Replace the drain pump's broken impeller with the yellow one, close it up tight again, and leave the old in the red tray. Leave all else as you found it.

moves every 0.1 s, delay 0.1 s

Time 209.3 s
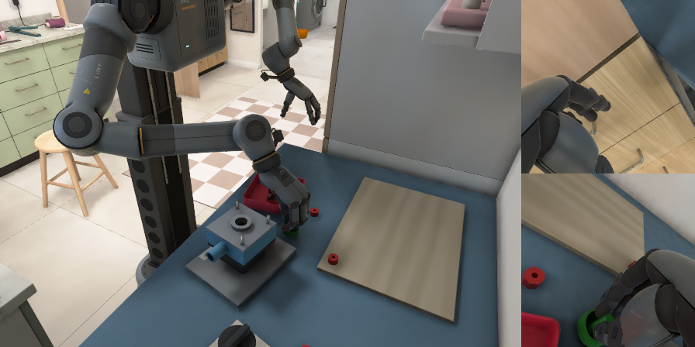C534 R525635408500600500577500436002t517539623i525558624m506556624r487553621e415585414 L538633540500600500410500543096t517513622i529394623m506393625r482393621e517537626

R499473499t502511496e499490491
R496463497e497485488
R493456493e494483487
R487454489
R480458484500499500500
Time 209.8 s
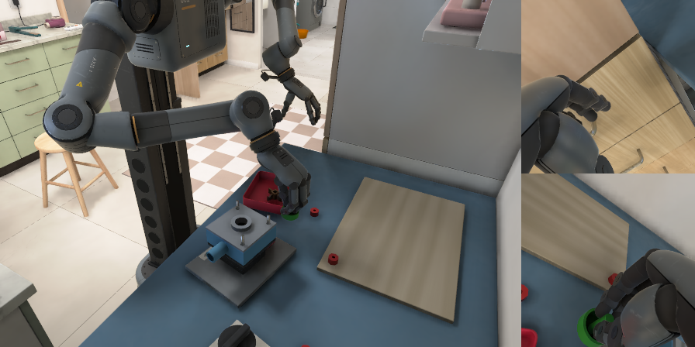C534 R523620406500600500577500436002t517539623i525559624m506556624r487553621e413579410 L538633540499600500410500543096t517513622i529394623m506393625r482393621e517537626

R474464478
R469472473
R466477471501500500500
R466480471
R470486474
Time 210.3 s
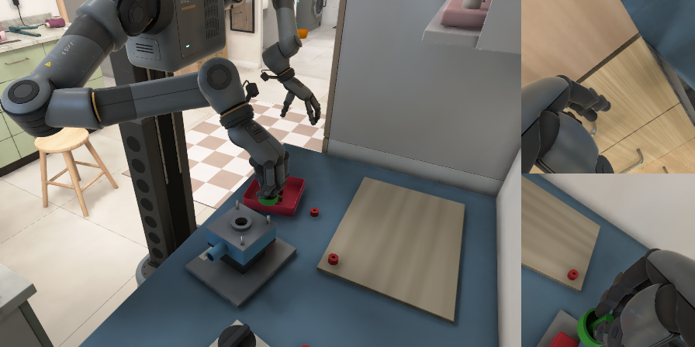C534 R508602394501600501578500437002t517539623i525559624m506556624r487553621e399568408 L538633540499600500410500543096t517513622i529394623m506393625r482393621e517537626

R476495479
R484503486
R493509494
R499510499
hold
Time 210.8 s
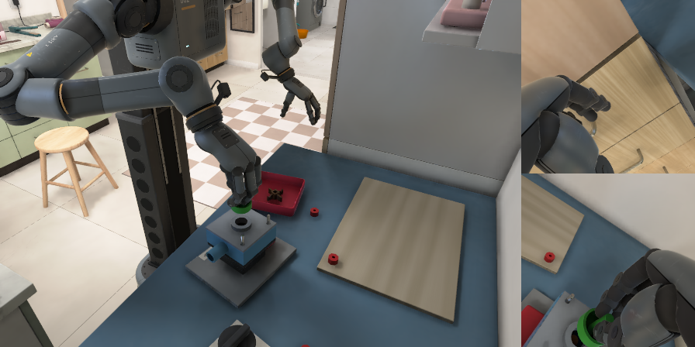C534 R497600384501600501578500437002t517539623i525559624m506556624r487553621e389565412 L538633540500600500410500543096t517513622i529394623m506393625r482393621e517537626

hold
R500500500500499500500
hold
hold
R499506500
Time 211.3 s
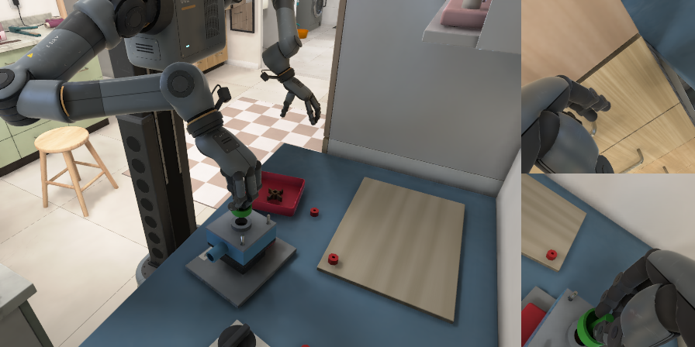C534 R498602384500600501578500438002t517539623i525559624m506556624r487553621e389565412 L538633540500600500410500543096t517513622i529394623m506393625r482393621e517537626

R498511501
R498513502
R499512501
R500507500
hold
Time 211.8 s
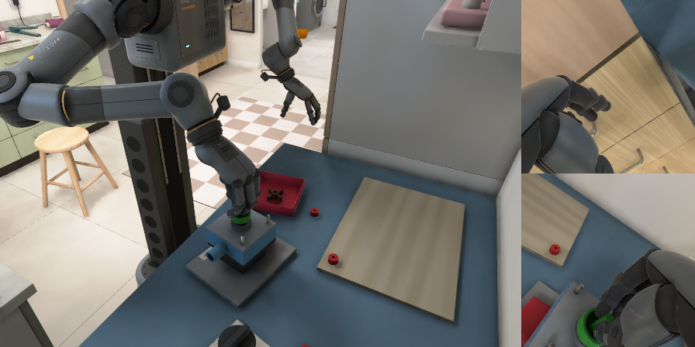C534 R497607385500600501578500438002t517539623i525559624m506556624r487553621e388567414 L538633540500600500410500543096t517513622i529394623m506393625r482393621e517537626

hold
Rt501507498i500494499
R499499500t500503499i500498499m500499499
Rt500499500i500501500m500501500r500501500
Rt500499500m500502500r500502500
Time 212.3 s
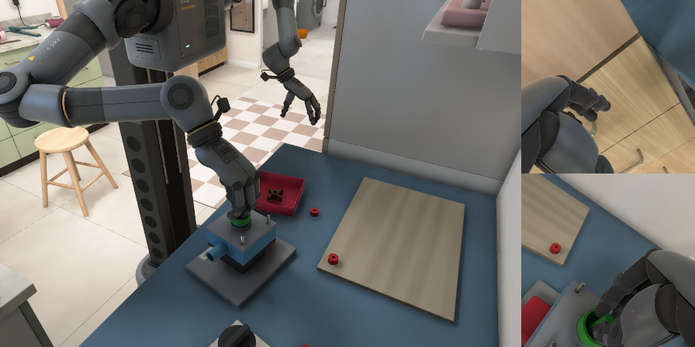C534 R497607385500600501578500438004t517538623i525559624m506557624r487553621e388567414 L538633540500600500410500543096t517513622i529394623m506393625r482393621e517537626

Rt500499500i500502500m500502500r500503500
R500499500t500498500i500502500m500503500r500503500
R500493500t500493500i501506500m500507500r499507500
R500488499t500490500i501509500m500509500r499513500
R501487493i501506500
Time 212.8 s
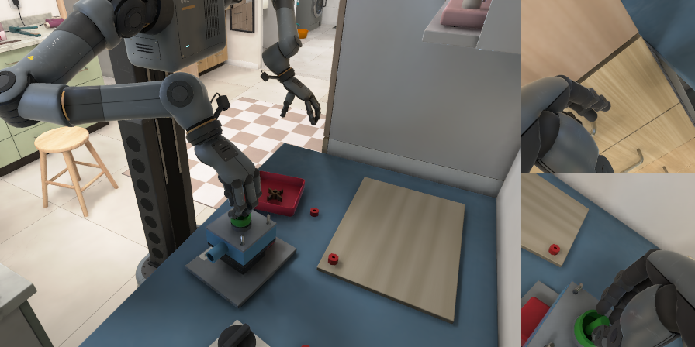C534 R497604384500600501578500438018t517531623i525566624m506564624r486562621e388566413 L538633540500600500410500543096t517513622i529394623m506393625r482393621e517537626

R501489483t500495500i500502500
R501497470500499500500e505492492
R501506460499498500500
R501513454499498500500
R502516453500498500500t500499500
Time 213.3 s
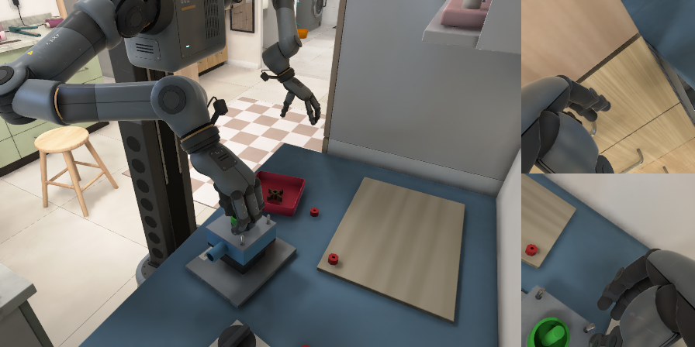C534 R498605368500600500580500440025t517526623i525568624m506568624r486568621e392563409 L538633540500600500410500543096t517513622i529394623m506393625r482393621e517537626

R502518453500498499500
R501519454499498499500
R501519454499498500500
R501519455
R501517458499499500500
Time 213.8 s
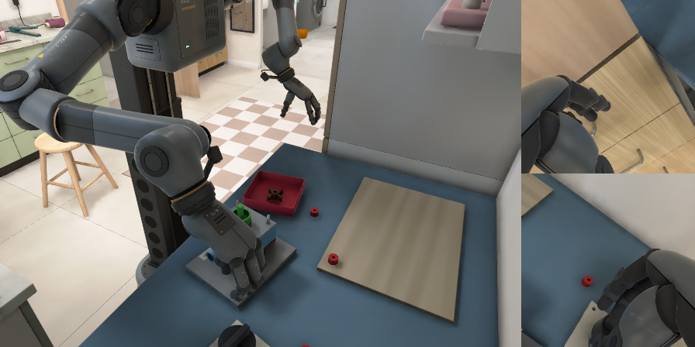C534 R498614345500600501582501443026t516526623i525568624m506568624r486568621e400564405 L538633540500600500410500543096t517513622i529394623m506393625r482393621e517537626

R501516463499498499500
R501511474
R501507485
R500503493
hold
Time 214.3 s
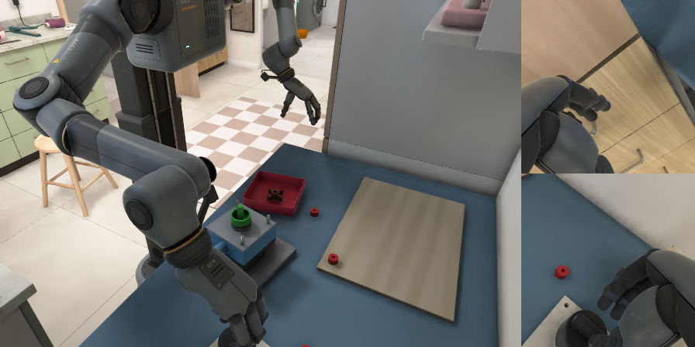C534 R499620330500600500583500444026t516526623i525568624m506568624r486568621e411566402 L538633540500600500410500543096t517513622i529394623m506393625r482393621e517537626

hold
hold
R501507501
R501514501500501501500
R500517501
R500514500
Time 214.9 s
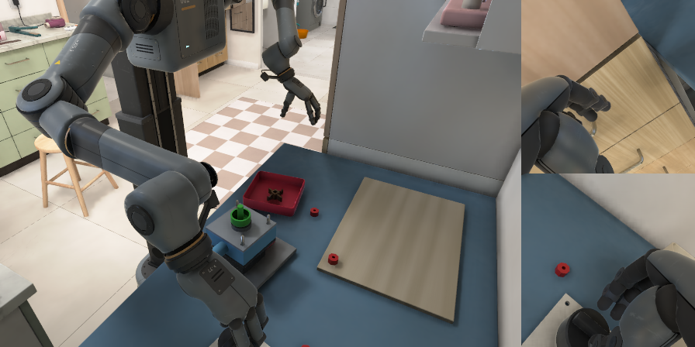C534 R499623330500600500583500444026t516526623i525568624m506568624r486568621e412567402 L538633540500600500410500543096t517513622i529394623m506393625r482393621e517537626

R500508500
hold
hold
Rt500502500i500498500m500498500r500497500
Rt500504500i500496500m500495500r500495500
Ri500496500
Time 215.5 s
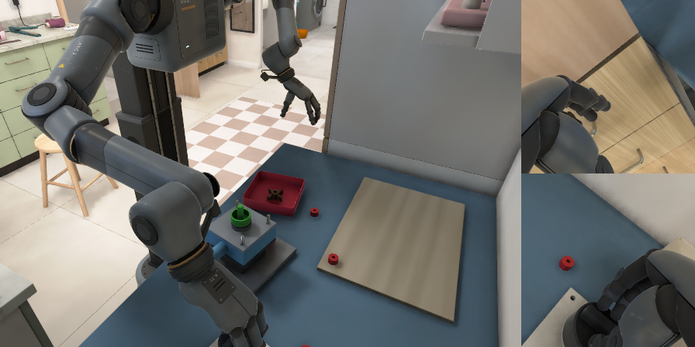C534 R499627330500600500582500443025t516526623i525568624m506568624r486568621e413568403 L538633540500600500410500543096t517513622i529394623m506393625r482393621e517537626

Rt500503500i500496500m500495500r500495500
Rt500503500i500496500m500495500r500495500
Rt500503500i500496500m500495500r500495500
Rt500503500i500495500m500495500r500495500
Rt500503500i500495500m500495500r500495500
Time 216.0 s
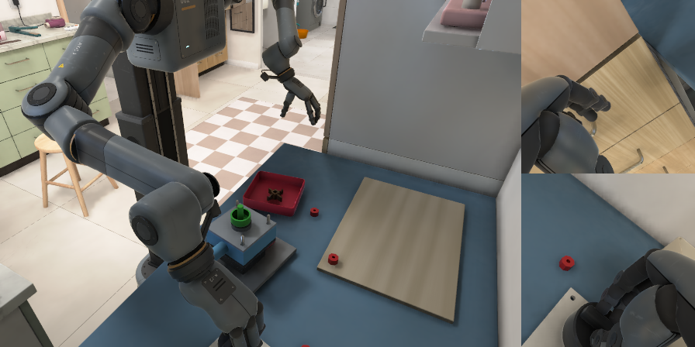C534 R499627330500600500582500443013t517531623i525561625m506560625r486560621e413568403 L538633540500600500410500543096t517513622i529394623m506393625r482393621e517537626

Rt500503500i500497500m500497500r500495500
Rt501507498i500496499m500499499
Rt502516495i499492497m500497498
Rt503523491i499488495m500494497r500496498
Rt502521492m500494497
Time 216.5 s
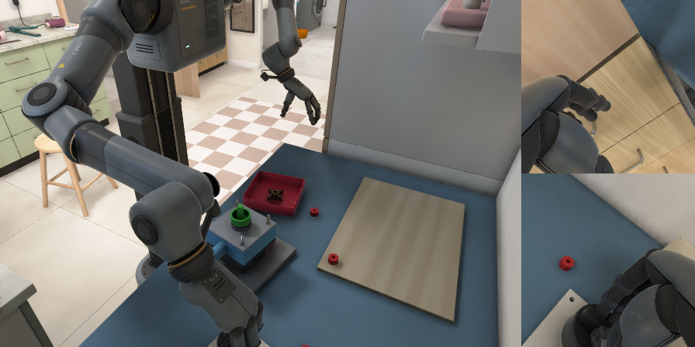C534 R499627330500600500582500443008t517534623i524558625m506557625r487555621e413568403 L538633540500600500410500543096t517513622i529394623m506393625r482393621e517537626

R500496500t502522492i499487495m500493497
R500490500
R500476501
R500463504r500497499
R500452510
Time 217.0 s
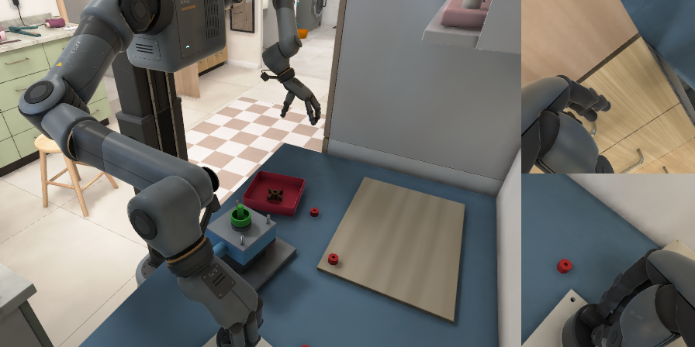C534 R499623330500600500582500443007t517534623i524558625m506556624r487554621e412567402 L538633540499600500410499543096t517513622i529394623m506393625r482393621e517537626

R500448518
R500450527
R500457535e479480501
R500465542501499500500
R500470547
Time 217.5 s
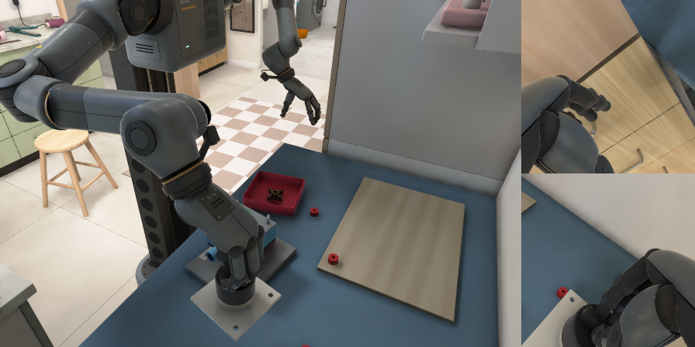C534 R499598341500600499582500443007t517534623i524558625m506556624r487554621e402557402 L538633540500600500410499543096t517513622i529394623m506393625r482393621e517537626

R499476551500499500500
R499479553500499501500
R499482554501499501500
R500485552
R500493546501499500500
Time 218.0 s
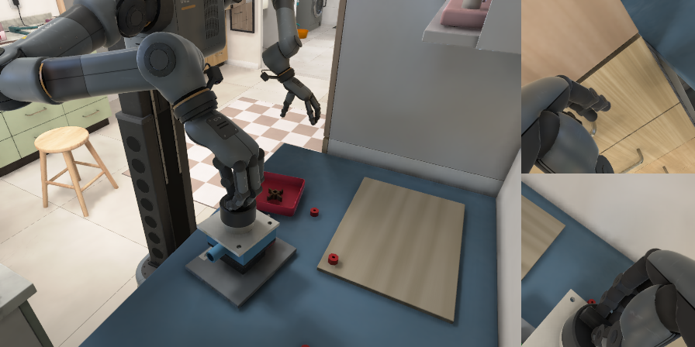C534 R499585368500600499583500445007t517534623i524558625m506556624r487554621e392554405 L538633540499600500410499543096t517513622i529394623m506393625r482393621e517537626

R500502535
R499510521
R499514508
R500509501
hold
